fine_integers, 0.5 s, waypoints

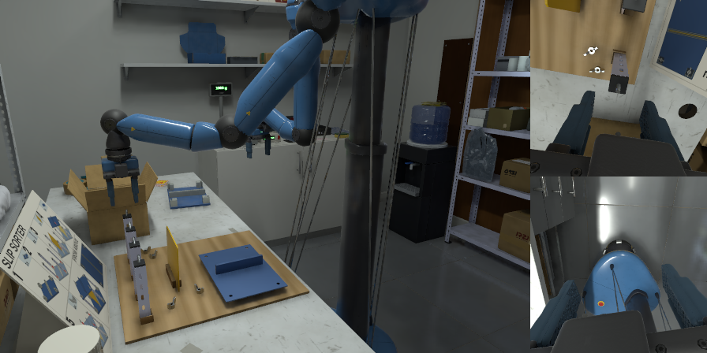R 260 -443 187, 0 0 -100, -78 -62 0, 94. L 625 236 205, 0 0 -100, 90 43 0, 53. Base. Camera 192 1245 573, 2 -96 -28, -100 -2 0
25951,-44279,18735,28281,-13648,11,9400,62493,23594,20522,-16759,-26572,28,5297,0,0,0

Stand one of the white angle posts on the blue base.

25978,-44229,18749,28277,-13646,9,9400,61782,24200,13738,-16567,-26694,17,5297,-6,-9,0
